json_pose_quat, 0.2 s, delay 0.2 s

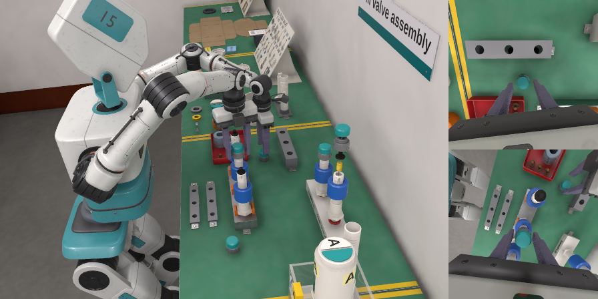R 432 2 203, 0 0 -100, 97 24 0, 52. L 541 222 63, 0 0 -100, 15 -99 0, 56. Base. Camera 383 -1107 994, 0 82 -57, 99 -6 -8
{"right": {"position": [0.432, 0.002, 0.203], "rotation": [0.001, -0.618, -0.786, 0.000], "gripper": 0.052}, "left": {"position": [0.541, 0.222, 0.063], "rotation": [0.000, 0.997, 0.077, 0.001], "gripper": 0.056}, "base": [0.000, 0.000, 0.000]}

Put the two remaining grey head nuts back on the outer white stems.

{"right": {"position": [0.431, 0.002, 0.235], "rotation": [0.001, -0.615, -0.789, 0.000]}}
